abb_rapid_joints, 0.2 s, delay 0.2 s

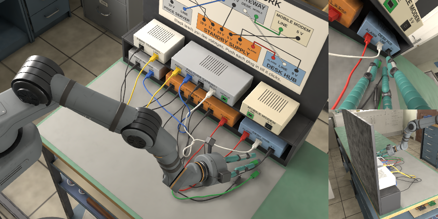R joints 13 55 100 61 112 67 -93, 615 -506 44, 85 -39 -34, 31 -14 94, 28. Torso joints 913. Base. Camera -146 -701 1257, 49 36 -80, 63 -78 4
MoveAbsJ [12.6,54.7,100.4,60.8,112.4,67.0,-93.2], vmax, fine, tool0;
g_MoveTo 27.6;
Set_torso [913.4];
Set_base [0.0,0.0,0.0];

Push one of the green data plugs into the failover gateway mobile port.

MoveAbsJ [15.0,50.1,102.8,55.8,115.1,64.0,-90.9], vmax, fine, tool0;
